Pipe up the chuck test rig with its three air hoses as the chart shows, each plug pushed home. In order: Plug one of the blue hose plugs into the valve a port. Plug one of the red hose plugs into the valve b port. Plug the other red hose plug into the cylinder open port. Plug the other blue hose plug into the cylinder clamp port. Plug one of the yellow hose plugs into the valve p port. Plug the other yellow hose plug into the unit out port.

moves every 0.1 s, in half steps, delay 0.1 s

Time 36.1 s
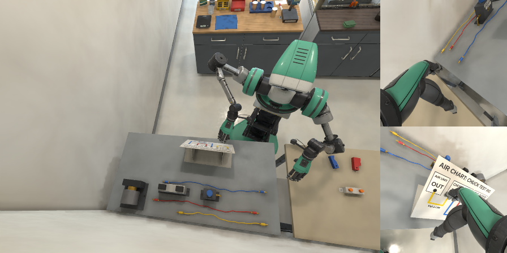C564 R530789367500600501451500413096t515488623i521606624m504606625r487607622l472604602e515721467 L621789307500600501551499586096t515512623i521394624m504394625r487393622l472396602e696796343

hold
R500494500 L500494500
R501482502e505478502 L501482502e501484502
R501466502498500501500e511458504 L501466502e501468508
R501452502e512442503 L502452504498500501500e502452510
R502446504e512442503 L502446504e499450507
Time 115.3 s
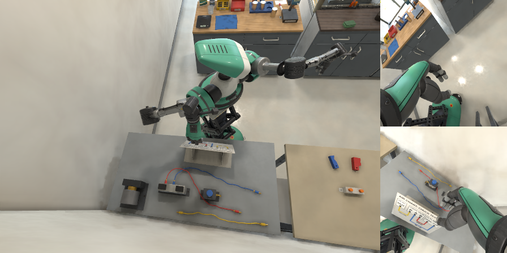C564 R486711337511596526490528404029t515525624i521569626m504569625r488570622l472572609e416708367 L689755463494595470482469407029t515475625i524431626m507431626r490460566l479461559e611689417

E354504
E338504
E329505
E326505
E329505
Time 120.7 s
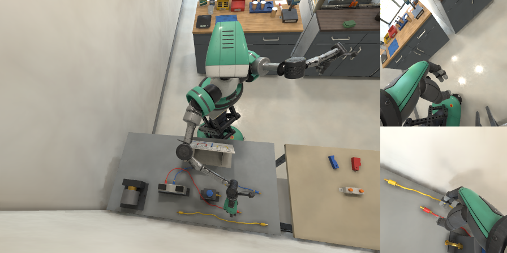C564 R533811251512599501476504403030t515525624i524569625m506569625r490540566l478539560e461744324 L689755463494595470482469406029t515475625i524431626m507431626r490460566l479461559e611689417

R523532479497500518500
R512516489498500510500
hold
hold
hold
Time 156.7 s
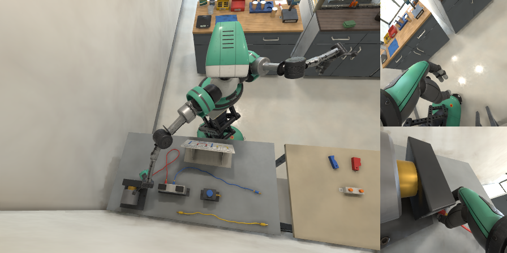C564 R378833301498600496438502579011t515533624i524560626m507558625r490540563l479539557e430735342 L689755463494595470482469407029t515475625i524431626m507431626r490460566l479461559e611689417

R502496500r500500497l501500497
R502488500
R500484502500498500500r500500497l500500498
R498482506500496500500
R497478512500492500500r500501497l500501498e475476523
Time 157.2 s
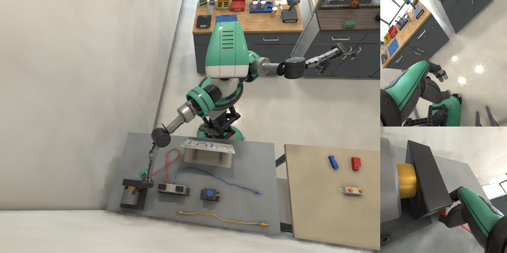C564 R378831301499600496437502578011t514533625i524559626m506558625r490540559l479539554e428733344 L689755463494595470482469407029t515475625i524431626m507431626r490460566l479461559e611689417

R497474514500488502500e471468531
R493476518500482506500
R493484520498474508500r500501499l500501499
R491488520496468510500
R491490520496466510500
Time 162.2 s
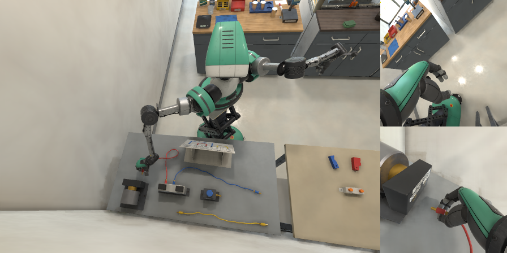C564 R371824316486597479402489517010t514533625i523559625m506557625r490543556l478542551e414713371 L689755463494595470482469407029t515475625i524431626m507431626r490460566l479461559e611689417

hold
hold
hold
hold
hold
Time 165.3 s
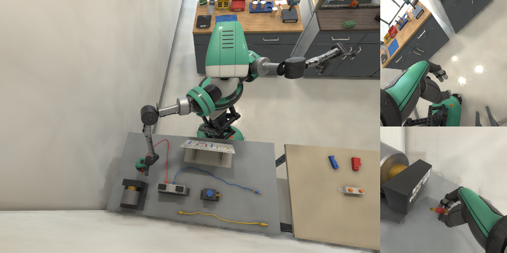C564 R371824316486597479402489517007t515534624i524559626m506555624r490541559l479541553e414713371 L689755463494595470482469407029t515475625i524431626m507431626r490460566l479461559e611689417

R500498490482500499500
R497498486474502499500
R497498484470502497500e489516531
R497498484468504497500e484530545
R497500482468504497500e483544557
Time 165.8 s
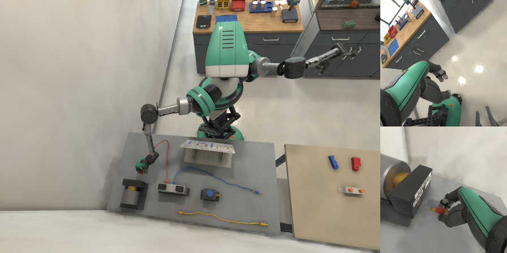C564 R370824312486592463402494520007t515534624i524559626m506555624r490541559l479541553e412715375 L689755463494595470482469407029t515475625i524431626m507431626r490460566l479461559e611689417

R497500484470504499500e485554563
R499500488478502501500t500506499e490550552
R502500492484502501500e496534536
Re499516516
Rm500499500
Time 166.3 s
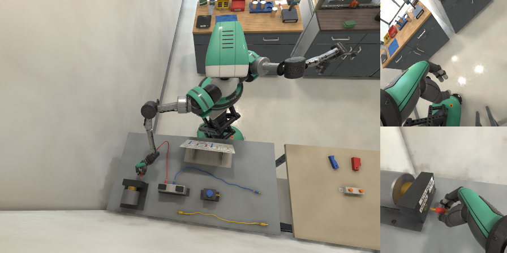C564 R370823307486581443403499524007t515535625i524559626m506555624r490541559l479541553e409726388 L689755463494595470482469407029t515475625i524431626m507431626r490460566l479461559e611689417

Rl500500501
hold
hold
Rt501507498i499494499m500498499
Rt501508497i499493498l501500499
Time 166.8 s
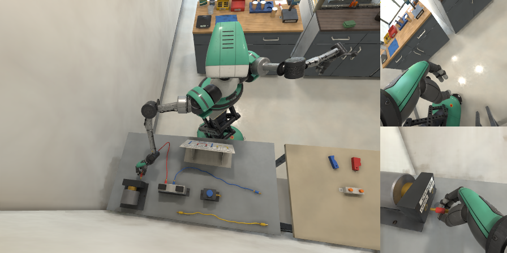C564 R370823307485580442403499524007t514535625i524559626m506554625r490541559l478541554e409727388 L689755463494595470482469407029t515475625i524431626m507431626r490460566l479461559e611689417

R498500498t501509497m500497499r500501499e500506504
R498498494500502500500r500501498l500501498e500512506
R498498490e500516506
R497498488500502500500e500516506
R495498488e500514504
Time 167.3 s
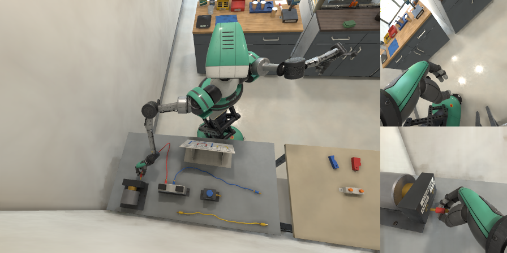C564 R369823306485580443403499525005t514535624i525558626m506553624r490542557l478541552e409729389 L689755463494595470482469407029t515475625i524431626m507431626r490460566l479461559e611690417

R498500490e500516504
R498500490e500516504
R500500492e500516504
R500500494e502514506
R500500494e500514504
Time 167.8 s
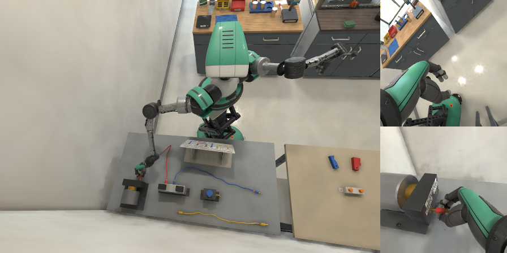C564 R369823304485581443403500525005t514535624i525558626m506553624r490542557l478542552e409733390 L689755463494595470482469407029t515475625i524431626m507431626r490460566l479461559e611689417

Rt502509497i498493498r500501499l500500499e500508504 Le498506498
Rt503511497m500498499
Rt503511497i498492498m500497499
Rt503512497
hold
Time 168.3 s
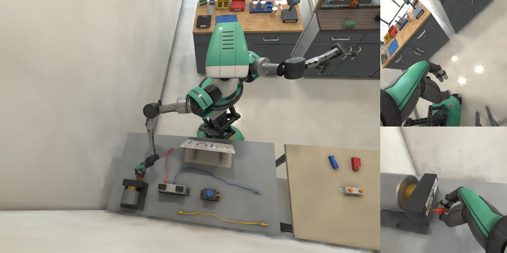C564 R369823303484580443403499525004t513536624i524558626m506553624r490543556l478542551e409735391 L689755463495595470482469407029t515475625i524431626m507431626r490460566l479461559e611690416

Ri498491497
hold
hold
hold
R502500502
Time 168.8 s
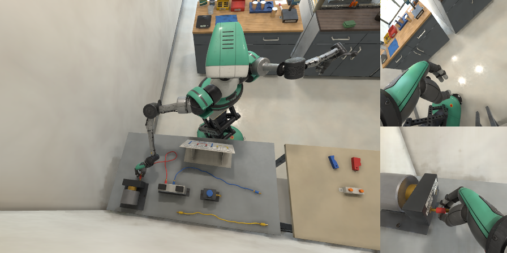C564 R368823303484580443403499525004t513536624i524558626m506553625r490543556l478542551e409735391 L689755463494595470482469407029t515475625i524431626m507431626r490460566l479461559e611690416

R502500506
R500500508t503511497i498492497
R496502506t503509498
R496502502t501501500i500499500m500501500l501500501
R498500498r500499502
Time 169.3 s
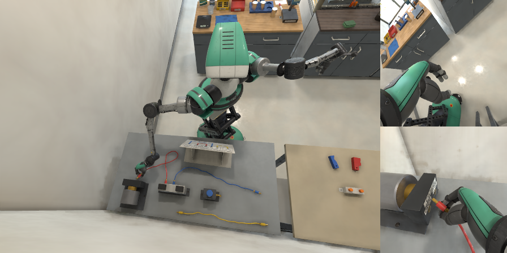C564 R369823304485580443403500525000t515542623i523552624m506551624r490543556l478542551e409735392 L689755463494595470482469407029t515475625i524431626m507431626r490460566l479461559e611690416

R500500494l501499502
R500500492m500499500r500499502
R500500492
R500498494l500500501
Rr500500501
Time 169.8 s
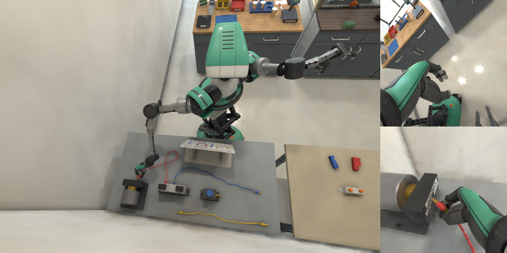C564 R368824303485580443403500525000t515541623i523553625m506552624r490542559l479541553e409735391 L689755463494595470482469407029t515475625i524431626m507431626r490460566l479461559e611690416

hold
R500500500
hold
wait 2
R500498506
R501498512502500498500
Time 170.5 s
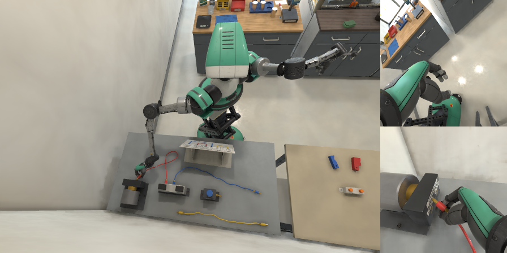C564 R368824303485580443403500525000t515541623i523553625m506552624r490542559l478541554e409735391 L689755463494595470482469407029t515475625i524431626m507431626r490460566l479461559e611690416

R501500522506502498500
R501502530512502497500
R500504534520504495500
R500510536526508493500
R498514538532512491500t500502499i500498499
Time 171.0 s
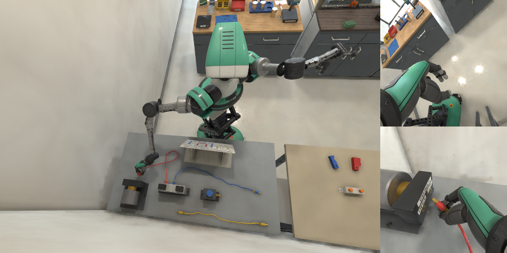C564 R368824308485584448404500527000t515541623i523553625m506552624r490542559l478541554e409732392 L689755463494595470482469407029t515475625i524431626m507431626r490460566l479461559e611690416

R496516540534514488500
R496518540535514486500t500504499i499497499m500498499r500500499
R496518540533514486500l500500499
R497514532528512491500t501506498i499497499m500497499r500500498l500501498
R497510522520508493500r500501498
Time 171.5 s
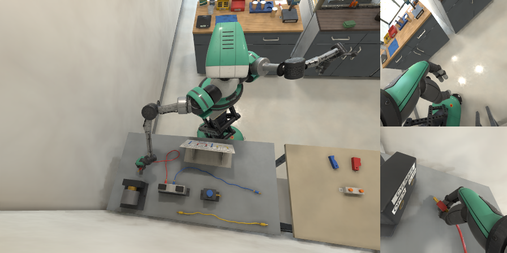C564 R368829321491597478408500538000t515541623i523552625m506551624r490542559l478541554e409729385 L689755463494595470482469407029t515475625i524431626m507431626r490460566l479461559e611690416

R498504510t501507498i499496499l500501498
Rt500504499i500497499r499501498
Rt500501500i500498500m499500500r499500500
Rr500499501l501499501
Rm500499500r500499502l501499502
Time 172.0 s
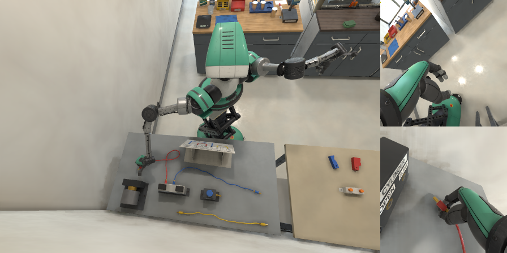C564 R368831324494599487409500542000t515542623i523552625m507551624r490543556l478542551e410729383 L689755463494595470482469407029t515475625i524431626m507431626r490460566l479461559e611690416

Rt500503499r500499502
Rl500500502
hold
hold
Rt500502500i500499500
Rt500499500i500499500m499500500l500500499
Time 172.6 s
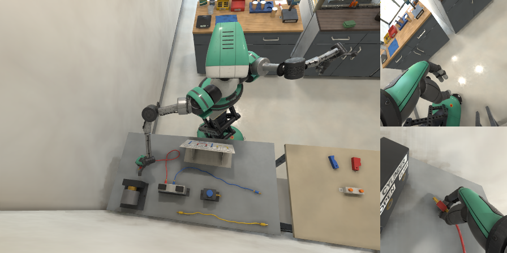C564 R368831324494599487409500542000t515541624i524552625m507551625r490542559l478541554e410729383 L689755463494595470482469407029t515475625i524431626m507431626r490460566l479461559e611690416

Ri500501500m500501500
Rt500498500i500502500m500502500
Rt500498500i500503500m501503500
Rt500497500i500503500m500504500
Rt500490500i500511500m500511501r500500502l500500502
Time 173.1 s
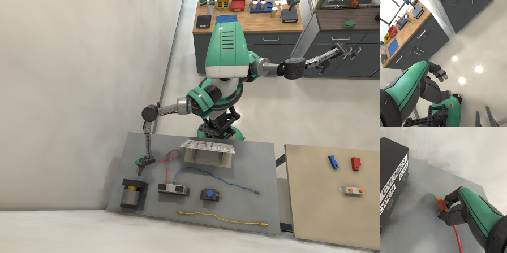C564 R368831324494599487409500542001t516538624i524555626m507553625r490542559l478541553e410729383 L689755463494595470482469407029t515475625i524431626m507431626r490460566l479461559e611690416

Rt499482500i500517499m500515501
Rt499475499i499522498m500519500l501498503
Rt499482500i500514500m500515500r500500502l501498503
Rt500493500r500500502
Rt500501501i500500501r500500502l501500503
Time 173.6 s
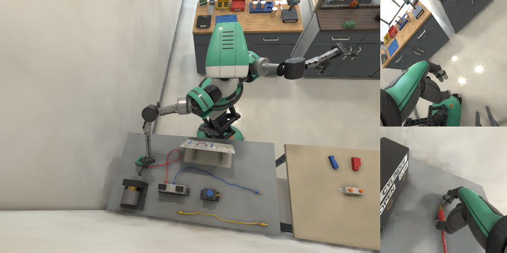C564 R368831324494599487409500542048t515514624i523577625m507575625r490542562l478539557e410729383 L689755463494595470482469407029t515475625i524431626m507431626r490460566l479461559e611690416

Ri500499500r500500502
Rt500503500r500500502
Rl500500501
Rr500499501
R500496500r500499501
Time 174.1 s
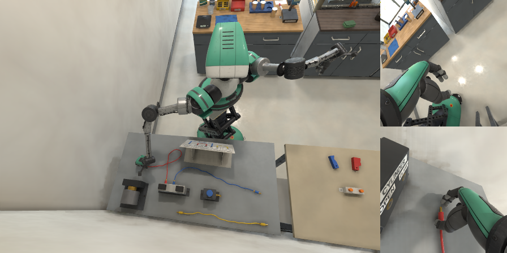C564 R368831324494599487409500542045t515517624i524577625m507577625r490542564l479539559e410729383 L689755463494595470482469407029t515475625i524431626m507431626r490460566l479461559e611690416

R498490500
R498478500r500499501
R496464500
R498452500502500500500
R502444500504500498500
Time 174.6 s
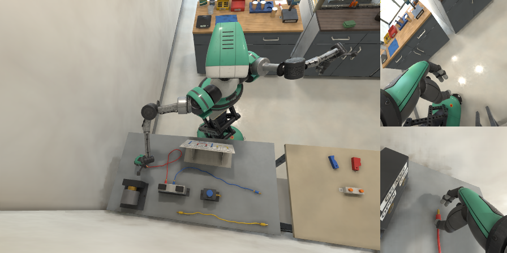C564 R367825324494599487409500542045t515517624i524577625m507577625r490540566l479539559e409727385 L689755463494595470482469407029t515475625i524431626m507431626r490460566l479461559e611690416

R512438499510498494500
R526432499518496489500e501474514
R538430496523492487500e500478506
R548430496529490483500
R552434496531490483500
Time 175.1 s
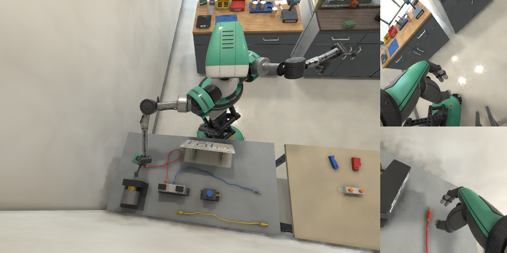C564 R374808324502600501407502538045t515517624i524577625m507577625r490540566l479539559e409720389 L689755463494595470482469407029t515475625i524431626m507431626r490460566l479461559e611689416

R550440496529492485500
R540454496523492487500
R528468497518494491500
R516482499510498494500
hold
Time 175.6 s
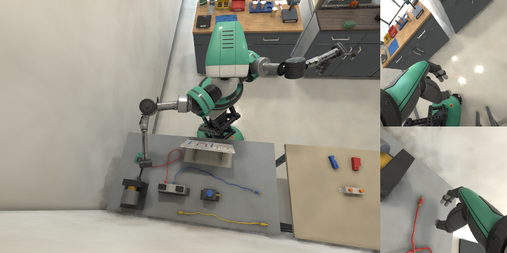C564 R384795324512597522405504532045t515517624i524577625m507577625r490540566l479539559e410715385 L689755463494595470482469407029t515475625i524431626m507431626r490460566l479461559e611689416

hold
hold
R494510498498508502500t500505500i500495500m500495500
R488520499496518504500
R486528501496528504500m500495500
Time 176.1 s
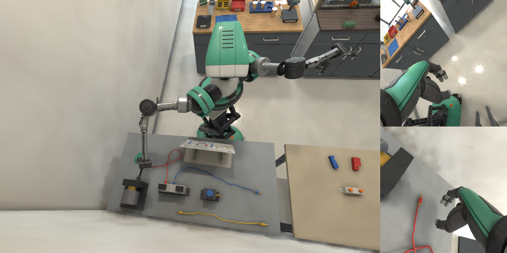C564 R384796324513597521407505536040t515519624i524574625m507575625r490540566l479539559e410716384 L689755463494595470482469407029t515475625i524431626m507431626r490460566l479461559e611689416

R486528501494532504500t500504500i500496500m500496500
R486526501494534504500t500504499i500498500m500497499
R486524501494536506500t501518496i499491498m499491497r500501498l500500498
R488522501494536506500t500501500i500499500m500498500r500501500l501500500
R488522503494536506500t501513497i499493498m500493498r500500498l500500499e501522484
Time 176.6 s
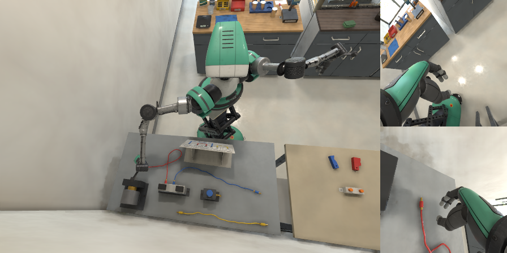C564 R380803324514598512422503562020t515531623i523566624m506566624r490540565l479539559e411720379 L689755463494595470482469407029t515475625i524431626m507431626r490460566l479461559e611689416

R488520501494536508500t499492502i501503501m500504502r500500501l500500501
R490520500496536508500l500500501
R490520500496536508500
R490522500496536508500r500500501
R490522500496534508500
